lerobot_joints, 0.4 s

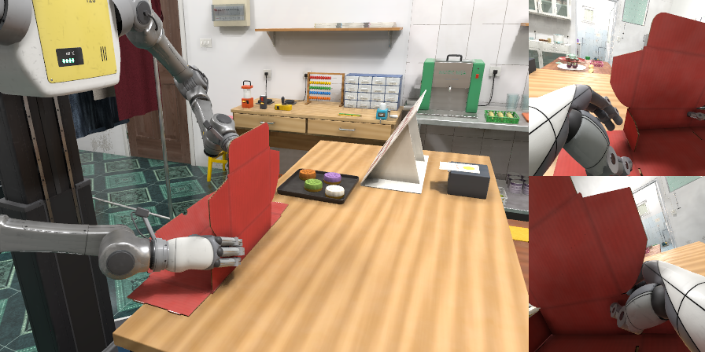R joints 5 30 -46 92 20 3 66, 546 -76 902, 17 87 -46, 97 -5 26, 0, tips 21 60 127, 24 73 135, 7 69 135, -12 66 131. L joints -5 55 -48 110 -42 -13 132, 447 186 943, 19 -70 -69, -98 -10 -16, 50, tips 13 -18 134, 25 -84 135, 7 -83 135, -11 -85 131. Torso joints 913. Base. Camera 944 -759 1366, -38 85 -35, 91 41 -1
{"right_j1.pos": 5.2, "right_j2.pos": 30.3, "right_j3.pos": -45.6, "right_j4.pos": 92.3, "right_j5.pos": 19.9, "right_j6.pos": 3.3, "right_j7.pos": 66.0, "right_grip.pos": 0, "right_thumb_x.pos": 20.7, "right_thumb_y.pos": 59.8, "right_thumb_z.pos": 127.4, "right_index_x.pos": 24.0, "right_index_y.pos": 72.6, "right_index_z.pos": 135.2, "right_middle_x.pos": 6.7, "right_middle_y.pos": 69.3, "right_middle_z.pos": 134.6, "right_ring_x.pos": -11.7, "right_ring_y.pos": 65.9, "right_ring_z.pos": 131.1, "left_j1.pos": -4.7, "left_j2.pos": 54.5, "left_j3.pos": -47.8, "left_j4.pos": 110.4, "left_j5.pos": -41.6, "left_j6.pos": -12.7, "left_j7.pos": 132.0, "left_grip.pos": 48, "left_thumb_x.pos": 13.1, "left_thumb_y.pos": -17.5, "left_thumb_z.pos": 134.3, "left_index_x.pos": 25.1, "left_index_y.pos": -83.7, "left_index_z.pos": 135.3, "left_middle_x.pos": 6.8, "left_middle_y.pos": -83.3, "left_middle_z.pos": 135.4, "left_ring_x.pos": -11.3, "left_ring_y.pos": -84.5, "left_ring_z.pos": 131.5, "t1.pos": 913.2, "forward.pos": 0.0, "left.pos": 0.0, "turn_left.pos": 0.0}

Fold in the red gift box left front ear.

{"right_j1.pos": 5.2, "right_j2.pos": 30.0, "right_j3.pos": -46.0, "right_j4.pos": 91.6, "right_j5.pos": 20.2, "right_j6.pos": 2.8, "right_j7.pos": 66.1, "right_grip.pos": 0, "right_thumb_x.pos": 21.7, "right_thumb_y.pos": 74.8, "right_thumb_z.pos": 118.4, "right_index_x.pos": 22.3, "right_index_y.pos": 52.6, "right_index_z.pos": 128.8, "right_middle_x.pos": 5.9, "right_middle_y.pos": 59.1, "right_middle_z.pos": 130.8, "right_ring_x.pos": -11.4, "right_ring_y.pos": 61.6, "right_ring_z.pos": 129.7, "left_j1.pos": -8.7, "left_j2.pos": 59.7, "left_j3.pos": -57.1, "left_j4.pos": 122.8, "left_j5.pos": -48.7, "left_j6.pos": -34.9, "left_j7.pos": 123.7, "left_grip.pos": 48, "left_thumb_x.pos": 13.1, "left_thumb_y.pos": -17.0, "left_thumb_z.pos": 134.0, "left_index_x.pos": 25.2, "left_index_y.pos": -84.1, "left_index_z.pos": 135.5, "left_middle_x.pos": 6.5, "left_middle_y.pos": -83.8, "left_middle_z.pos": 134.9, "left_ring_x.pos": -11.3, "left_ring_y.pos": -84.7, "left_ring_z.pos": 131.5, "t1.pos": 913.0, "forward.pos": 0.0, "left.pos": 0.0, "turn_left.pos": 0.0}
